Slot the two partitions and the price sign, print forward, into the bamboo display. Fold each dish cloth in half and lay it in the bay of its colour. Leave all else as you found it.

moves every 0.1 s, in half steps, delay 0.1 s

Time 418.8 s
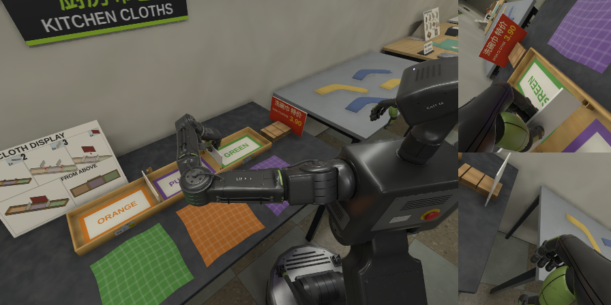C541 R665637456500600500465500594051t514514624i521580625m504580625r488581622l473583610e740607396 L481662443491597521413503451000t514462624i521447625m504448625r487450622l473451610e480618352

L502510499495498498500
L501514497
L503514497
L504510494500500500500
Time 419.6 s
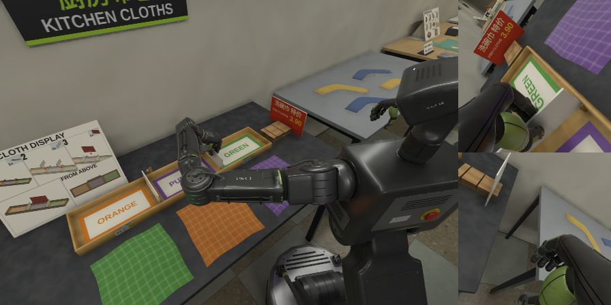C541 R665637456500600500465500594051t514514624i521580625m504580625r488581622l473583610e740607396 L482667442494598517413503450000t514462624i521447625m504448625r487450622l473451610e480620353

L500510500494500496500t504483494m500504498
L501512502496500495500
L500516500
L500518500
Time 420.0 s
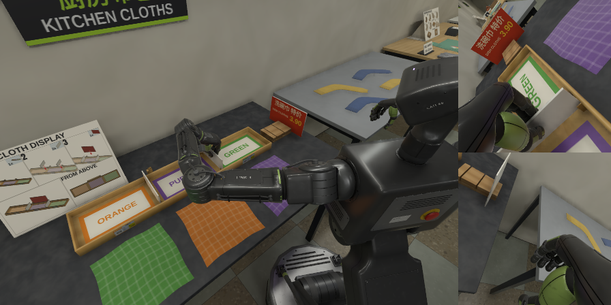C541 R665637456500600500465500594051t514514624i521580625m504580625r488581622l473583610e740607396 L481670443498599513414504450000t515462624i521447625m504449625r487450622l473451610e480622356

L502516499
L502510499
L502504499
hold
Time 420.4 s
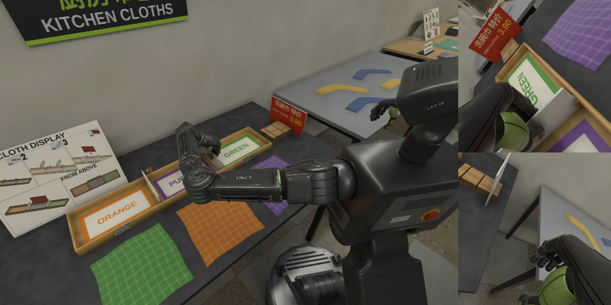C541 R665637456500600500465500594051t514514624i521580625m504580625r488581622l473583610e740607396 L481673443498599513414505450000t515462624i521448625m504449625r487450622l473451610e481623357

hold
L500498500
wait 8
Lt502492497i500506498m500502499r500501500
Lt500501500i500499500m500499500r500499500
Lt500502500i500498500m500497500r500497500l500497500
